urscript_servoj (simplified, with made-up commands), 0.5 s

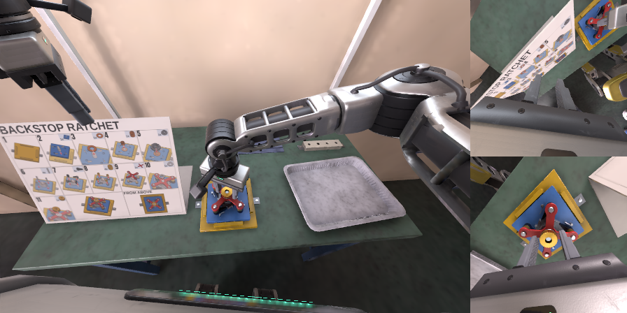R joints 88 6 -106 102 -95 75 -63, 331 44 86, 0 0 -100, 33 95 0, 42. L joints 138 69 -114 117 114 -102 -1, 345 304 332, 0 0 -100, -73 -68 0, 30. Torso joints 473. Base. Head 4 50. Camera 117 5 501, 64 4 -77, 7 -100 0
right: servoj([1.5444, 0.1004, -1.8513, 1.7878, -1.6623, 1.3020, -1.1060])
right: rq_move(158)
left: servoj([2.4079, 1.2064, -1.9847, 2.0337, 1.9876, -1.7809, -0.0109])
left: rq_move(186)
set_torso([0.473])
set_base([0.000, 0.000, 0.0000])
set_head([0.0677, 0.8719])

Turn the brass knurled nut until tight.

right: servoj([1.5834, 0.0905, -1.8915, 1.7910, -1.6343, 1.2536, -2.1712])
left: servoj([2.4076, 1.2074, -1.9861, 2.0362, 1.9863, -1.7789, -0.0101])
set_torso([0.474])
set_base([0.000, 0.000, 0.0001])
set_head([0.0648, 0.8722])
